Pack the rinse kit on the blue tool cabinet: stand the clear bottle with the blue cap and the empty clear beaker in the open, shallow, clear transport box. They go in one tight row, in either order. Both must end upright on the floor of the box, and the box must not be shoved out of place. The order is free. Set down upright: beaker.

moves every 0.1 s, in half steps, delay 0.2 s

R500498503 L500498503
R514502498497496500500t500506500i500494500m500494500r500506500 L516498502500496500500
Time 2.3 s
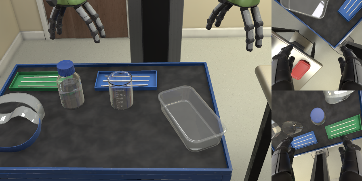C539 R454609453505599489407509534126t518426647i518574647m482574647r482426647e460578530 L565608447495600497443500582126t518574647i518426647m482426647r482574647e567576520

R536508490492490504500t500512500i500489500m500489500r500511500 L539500502500492500500
R560514481482480507500i500489500m500489500r500511500 L559500502500488500500
R579516475475472509500t500509499i500489499m500489499r500511499 L570498501500484500500
R588524471471466511500t500506500i500489500m500489500r500511500 L564498502500486500500
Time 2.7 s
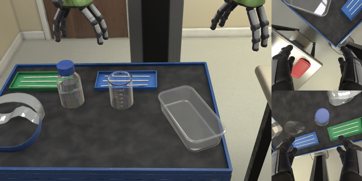C539 R460610450504598483404508527111t518437647i518564647m482564647r482436647e464583531 L571609447495600497439499579126t518574647i518426647m482426647r482574647e570576520

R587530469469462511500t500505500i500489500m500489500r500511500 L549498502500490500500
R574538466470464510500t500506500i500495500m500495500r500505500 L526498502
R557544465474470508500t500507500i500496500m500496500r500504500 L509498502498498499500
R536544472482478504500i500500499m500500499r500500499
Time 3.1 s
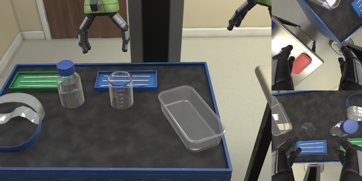C539 R478617443503593464400503500093t518444647i518552647m482552647r482448647e471595533 L582609446495600497433499574126t518574647i518426647m482426647r482574647e575576519

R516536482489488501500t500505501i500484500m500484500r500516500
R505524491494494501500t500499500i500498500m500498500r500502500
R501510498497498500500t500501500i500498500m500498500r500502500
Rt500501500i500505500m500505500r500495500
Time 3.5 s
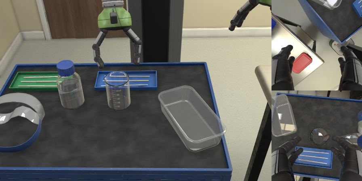C539 R484624438505590456401500489078t518450647i518544647m482544647r482456647e473602534 L582609446495600496432500574126t518574647i518426647m482426647r482574647e575576519

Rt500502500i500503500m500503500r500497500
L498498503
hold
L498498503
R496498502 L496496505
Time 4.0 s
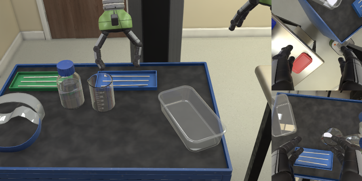C539 R484625438505590456401500489082t518450647i518548647m482548647r482452647e473603534 L582609446495600496432500574126t518574647i518426647m482426647r482574647e575576519

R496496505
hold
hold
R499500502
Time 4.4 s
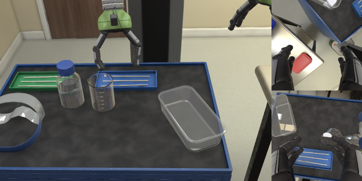C539 R484624438505590456401500489082t518451647i518549647m482549647r482451647e473603534 L582608446495600496432500574126t518574647i518426647m482426647r482574647e575576520

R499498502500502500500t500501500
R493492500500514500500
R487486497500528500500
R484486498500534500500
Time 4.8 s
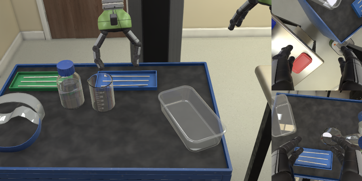C539 R483624438503590456400500493082t518451647i518549647m482549647r482451647e473602534 L582608446495600496432500574126t518574647i518426647m482426647r482574647e575576520

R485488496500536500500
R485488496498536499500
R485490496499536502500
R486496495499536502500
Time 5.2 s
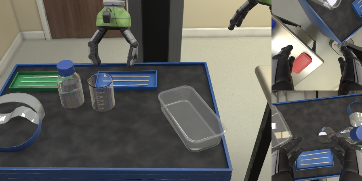C539 R480621436492590456402501519082t518451647i518549647m482549647r482451647e474601532 L582608446495600496432500574126t518574647i518426647m482426647r482574647e575576520

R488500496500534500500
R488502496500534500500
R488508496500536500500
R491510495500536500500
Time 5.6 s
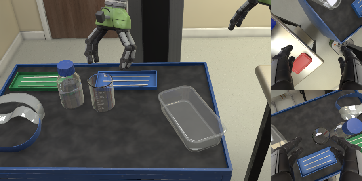C539 R477621435481590460410500543082t518451647i518549647m482549647r482451647e476599529 L582608446495600496432500574126t518574647i518426647m482426647r482574647e575576520

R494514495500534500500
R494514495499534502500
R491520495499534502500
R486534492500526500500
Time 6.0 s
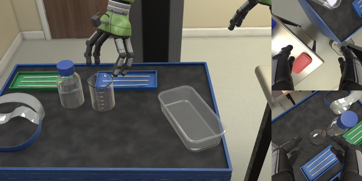C539 R475624433471590466424500565082t518451647i518549647m482549647r482451647e479598525 L582608446495600496432500574126t518574647i518426647m482426647r482574647e575576520

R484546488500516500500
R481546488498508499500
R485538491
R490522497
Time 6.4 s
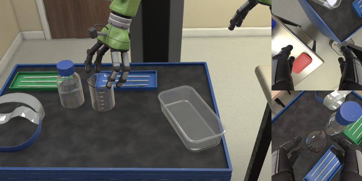C539 R472633431466590471434500575082t518451647i518549647m482549647r482451647e479600522 L582608446495600496432500574126t518574647i518426647m482426647r482574647e575576520

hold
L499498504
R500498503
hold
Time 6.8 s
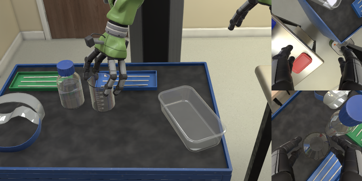C539 R471636430467590470434500575082t518451647i518549647m482549647r482451647e478602522 L582608447495600496432500574126t518574647i518426647m482426647r482574647e575576520

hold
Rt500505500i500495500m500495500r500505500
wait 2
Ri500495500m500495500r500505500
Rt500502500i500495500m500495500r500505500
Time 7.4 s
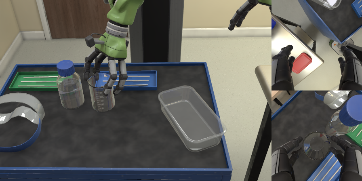C539 R471636430467590470434500575073t518456647i518545647m482545647r482455647e478602522 L582608446495600496432500574126t518574647i518426647m482426647r482574647e575576520

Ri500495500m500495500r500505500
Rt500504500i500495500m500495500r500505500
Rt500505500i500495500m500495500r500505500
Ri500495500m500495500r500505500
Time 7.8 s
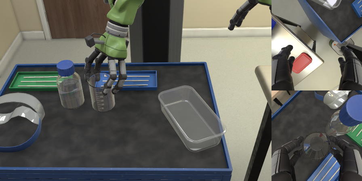C539 R471636430467590470434500575066t518458647i518539647m482539647r482460647e478602522 L582608446495600496432500574126t518574647i518426647m482426647r482574647e575576520

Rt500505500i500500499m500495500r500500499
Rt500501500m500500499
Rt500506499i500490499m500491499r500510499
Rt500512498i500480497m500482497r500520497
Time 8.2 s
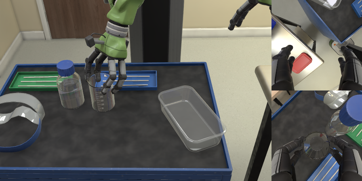C539 R471636430467590470434500575061t518462647i518539646m482537647r482461646e478602522 L582608446495600496432500574126t518574647i518426647m482426647r482574647e575576520

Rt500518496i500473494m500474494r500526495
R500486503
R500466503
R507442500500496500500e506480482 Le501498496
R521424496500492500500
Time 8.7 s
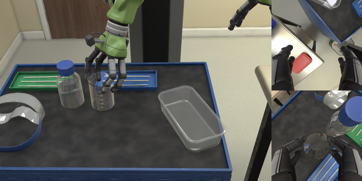C539 R471633430467590470434500575057t519464646i518536646m482535647r482464646e478600521 L582608446495600496432500574126t518574647i518426647m482426647r482574647e575576520

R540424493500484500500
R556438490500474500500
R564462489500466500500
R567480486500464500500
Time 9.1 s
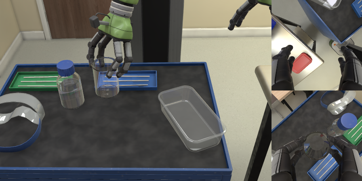C539 R479619428470590467426500567057t519464646i518536646m482535647r482464646e482593518 L582608446495600496433500574126t518574647i518426647m482426647r482574647e575575520

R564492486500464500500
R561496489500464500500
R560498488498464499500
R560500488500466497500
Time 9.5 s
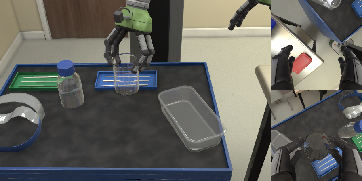C539 R493617424480590461411499545057t519464646i518536646m482535647r482464646e486591517 L582608446495600496432500574126t518574647i518426647m482426647r482574647e575576520

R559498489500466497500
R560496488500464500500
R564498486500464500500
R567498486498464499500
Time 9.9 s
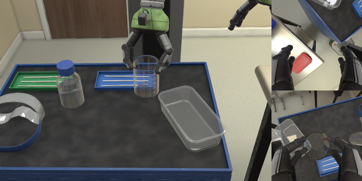C539 R507617421491590458402499521057t519464646i518536646m482535647r482464646e490589516 L582608446495600496432500574126t518574647i518426647m482426647r482574647e575576520

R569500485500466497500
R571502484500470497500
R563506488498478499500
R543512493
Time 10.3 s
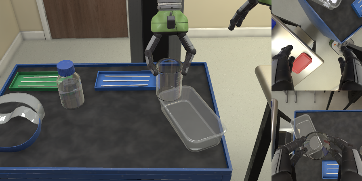C539 R522617417501590457400500496057t519464646i518536646m482535647r482464646e494585512 L582608446495600496432500574126t518574647i518426647m482426647r482574647e575576520

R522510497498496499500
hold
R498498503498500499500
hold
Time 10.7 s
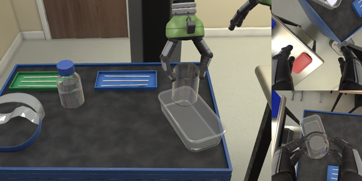C539 R529619415504590457400500491057t519464646i518536646m482535647r482464646e497584511 L582608446495600496432499574126t518574647i518426647m482426647r482574647e575576520

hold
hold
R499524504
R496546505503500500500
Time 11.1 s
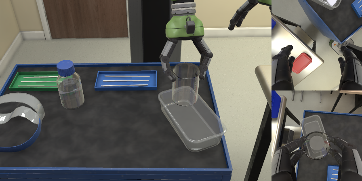C539 R529619415504590457400500491057t519464646i518536646m482535647r482464646e497584511 L582608446495600496432499574126t518574647i518426647m482426647r482574647e575575520

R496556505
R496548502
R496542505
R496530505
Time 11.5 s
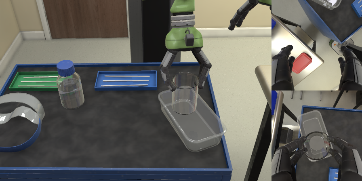C539 R529630415504591458400500491057t519464646i518536646m482535647r482464646e497590512 L582608446495600496432499574126t518574647i518426647m482426647r482574647e575575520

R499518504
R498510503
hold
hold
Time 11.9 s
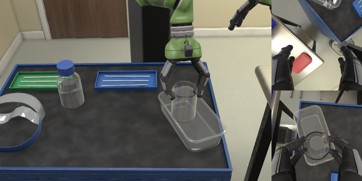C539 R529635416504591458400500491057t519464646i518536646m482535647r482464646e496592512 L582608446495600496432500574126t518574647i518426647m482426647r482574647e575575520

Rt500512498i500481497m500482496r500518496
R498500503t500504499i500494499m500494499r500506499
Rt500499500i500501500m500501500r500499500
Rt500499500i500501500m500501500r500499500
Rt500498500i500502500m500502500r500499500
Rt500498500i500502500m500502500r500498500
Rt500495500i500505500m500507500r500495500
Rt500490500i500510500m500511500r500488500
Rt500492500i500508500r500491500
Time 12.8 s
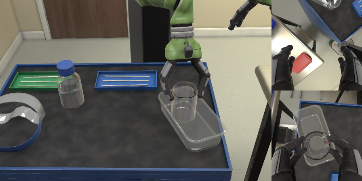C539 R529635416504591458400500491063t519460646i518539646m482538647r482461646e496593512 L582608446495600496432500574126t518574647i518426647m482426647r482574647e575576520

Rr500495500
hold
hold
R498494503
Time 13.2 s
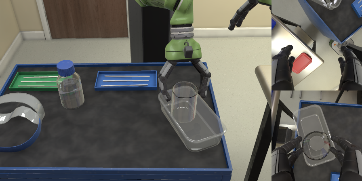C539 R529635416504591458400500491080t519452646i518547646m482548647r482452646e496593512 L582608446495600496432500574126t518574647i518426647m482426647r482574647e575575520

R498472503
R496446505
R488422506
R475412509500502500500
R448424518497506500500
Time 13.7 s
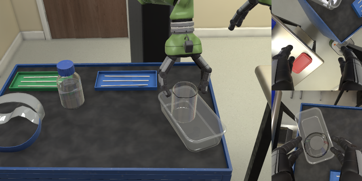C539 R529628416504591458400500491080t519452646i518547646m482548647r482452646e496588512 L582608446495600496432499574126t518574647i518426647m482426647r482574647e575575520

R421448527496510502500
R404466532494514501500
R402474533493518502500
R399480533493518502500
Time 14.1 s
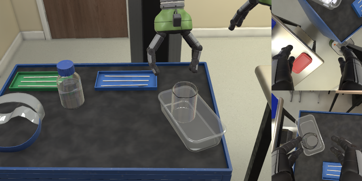C539 R517614419502589455400500496080t519452646i518548646m482548647r482452646e490589516 L582608446495600496432499574126t518574647i518426647m482426647r482574647e575575520

R400482534492520504500
R400482534490520503500
R400480534490520503500
R399480533492522504500
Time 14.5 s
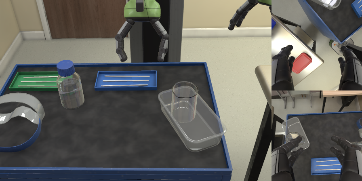C539 R496609426494586449400499510080t519452646i518548646m482548647r482452646e481596523 L582608446495600496432499574126t518574647i518426647m482426647r482574647e575575520

R400480532492522504500
R400480532490520503500
R399482533490520503500
R399486533493518502500
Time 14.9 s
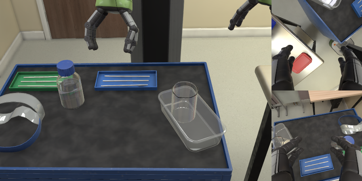C539 R475605432486582444403499524080t519452646i518548646m482548647r482452646e474600530 L582608447495600496432499574126t518574647i518426647m482426647r482574647e575575520

R402492533493518502500
R419518526493514502500
R443544519496512502500
R470548512
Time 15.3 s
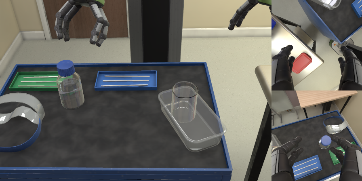C539 R454603438478578441407500536080t519452646i518548646m482548647r482452646e467605535 L582608447495600496432499574126t518574647i518426647m482426647r482574647e575575520

R487538507499504502500
R498522503
hold
hold
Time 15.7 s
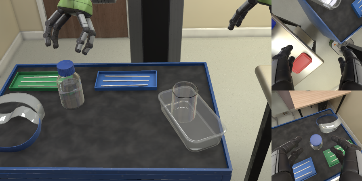C539 R448612440475577441408500540080t519452646i518548646m482548647r482452646e466610539 L582608446495600496432500574126t518574647i518426647m482426647r482574647e575576520

hold
hold
hold
R500498503
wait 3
R495526491t499507500i500494500m500494500r500506500e498502503
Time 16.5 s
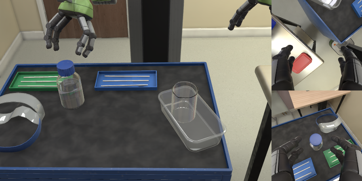C539 R449612440474577441408500540080t519452646i518548646m482548647r482452646e466610539 L582608446495600496432500574126t518574647i518426647m482426647r482574647e575576520

R491552478t499512500i500488500m500489500r500512500
R490556477t500512500i500488500m500488500r500512500
R492544481499498502500t500502500i500495500m500496500r500505500
R495524491t500507499i500488499m500488499r500512499
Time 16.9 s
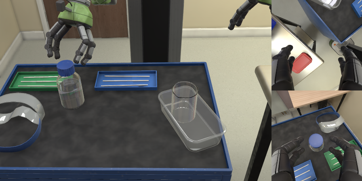C539 R447620436474577442408500540061t518462647i518539646m482540647r482461646e466612539 L582608447495600496432500574126t518574647i518426647m482426647r482574647e575576520

Rt500502500i500498500m500497500r500503500
Rt500507499i500492499m500491499r500509499
Rt500499501i500503501m500502501r500498501
Rt500502500i500498500m500498500r500502500
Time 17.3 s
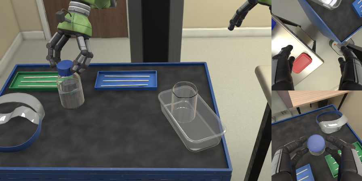C539 R447624435474577441408499539050t518466646i518532646m482533646r482468646e466614539 L582608446495600496432500574126t518574647i518426647m482426647r482574647e575575520

R499500502t500504501i500496501m500496501r500504501
Rt500505500i500495500m500495500r500505500
Rt500505500i500495500m500495500r500505500
Rt500501500i500495500m500495500r500505500
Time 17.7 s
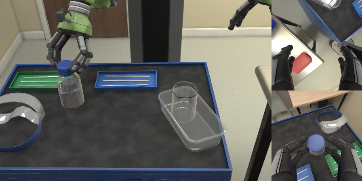C539 R447624435474577441408499539043t518470647i518529647m482529647r482471647e466614539 L582608446495600496432500574126t518574647i518426647m482426647r482574647e575575520

Ri500495500m500495500r500505500
Ri500499500m500495500r500505500
Rm500495500r500500499
Ri500501500m500495500
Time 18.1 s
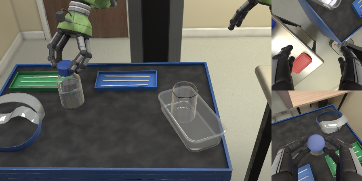C539 R447624435474577441408499539040t518470647i518526647m482524647r482474647e466614539 L582608447495600496432500574126t518574647i518426647m482426647r482574647e575575520

Rt500503499i500495499m500497499r500505499
Rt500509498i500487497m500490497r500513497
Rt500514496i500480494m500483493r500521494
R500494503t500515496i500479493m500480493r500522493
R500474503m500480493
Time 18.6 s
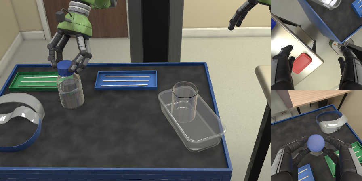C539 R447624435474577441408499539037t518472646i518525647m482522646r482476646e466614539 L582608446495600496432500574126t518574647i518426647m482426647r482574647e575575520

R503448500m500481493
R513420487
R526410472
R546424450498496499500
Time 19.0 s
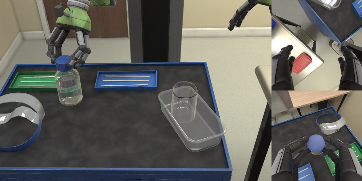C539 R447615433474577441408499539036t519473646i518525647m482521646r482477646e466609535 L582608446495600496432500574126t518574647i518426647m482426647r482574647e575575520

R561448431498492499500
R568474421500488500500
R571488418500486500500
R572494419498484499500
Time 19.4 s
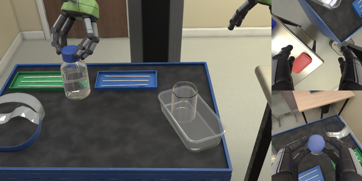C539 R459604419477577441406499535036t519473646i518525647m482521646r482477646e470597522 L582608446495600496432500574126t518574647i518426647m482426647r482574647e575576520

R571494421497482500500
R571494421497480500500
R573494422498480499500
R579494427497480498500
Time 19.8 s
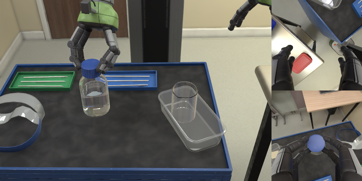C539 R474604401484578440403498523036t519473646i518525647m482521646r482477646e476586510 L582608446495600496432500574126t518574647i518426647m482426647r482574647e575576520

R586494437497480498500
R596494458498480499500
R604492479498480499500
R609494503498480499500
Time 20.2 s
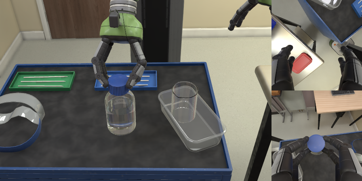C539 R493604387493579439401499510036t519473646i518525647m482521646r482477646e483571501 L582608446495600496432500574126t518574647i518426647m482426647r482574647e575576520

R608494520498482499500
R606496533498482499500
R602496541498484499500
R593500544498488499500
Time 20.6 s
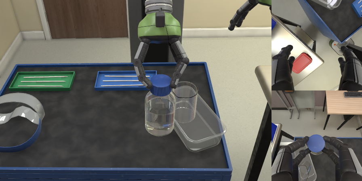C539 R516604389501579438400499497036t519473646i518525647m482521646r482477646e492567501 L582608446495600496432500574126t518574647i518426647m482426647r482574647e575575520

R582502538498492499500
R558508529
R535510520501498498500
R513508513
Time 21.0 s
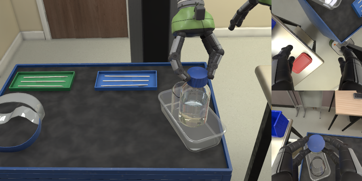C539 R534605396505578438400499491036t519473646i518525647m482521646r482477646e500570505 L582608446495600496432499574126t518574647i518426647m482426647r482574647e575575520

hold
R495496506
hold
hold
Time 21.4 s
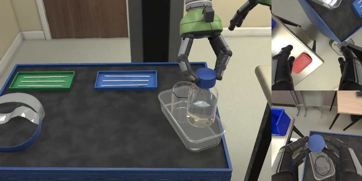C539 R536607397506579439400500490036t519473646i518525647m482521646r482477646e501570505 L582608446495600496433500574126t518574647i518426647m482426647r482574647e574575520

hold
R495494509
hold
R494494508
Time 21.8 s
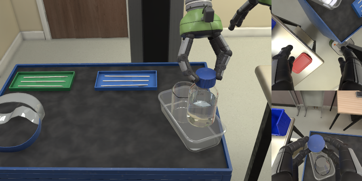C539 R536607397506579439401500490036t519473646i518525647m482521646r482477646e501571505 L582608446495600496432499574126t518574647i518426647m482426647r482574647e575575520

hold
hold
hold
R494520511
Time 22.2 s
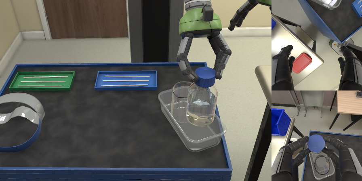C539 R536607397506579439400500490036t519473646i518525647m482521646r482477646e501571505 L582608446495600496432499574126t518574647i518426647m482426647r482574647e575575520

R491544515
R492558514
R494548508
R497538508
